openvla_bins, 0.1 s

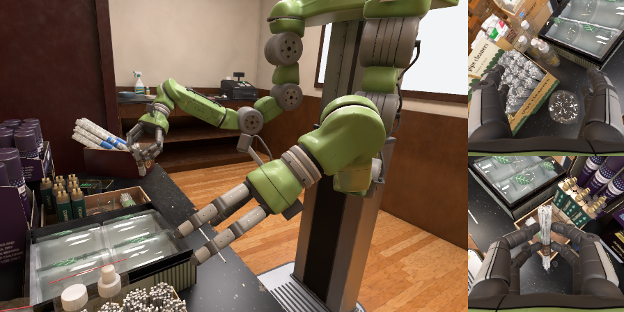R -292 -6 828, -28 86 -43, -96 -28 6, 14, tips 18 -15 145, 18 15 144, -18 14 145, -18 -15 145. L -35 116 395, -79 61 7, 21 15 97, 126, tips 18 74 147, 18 -74 147, -18 -74 147, -18 74 147. Camera 441, 5 -95 -31

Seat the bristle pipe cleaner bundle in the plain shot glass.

120 128 118 109 135 131 0 128 128 128 128 128 128 128 128 128 128 128 128 128 128 128 128 128 128 255 128 128 128 128 128 128 128 128 128 128 128 128
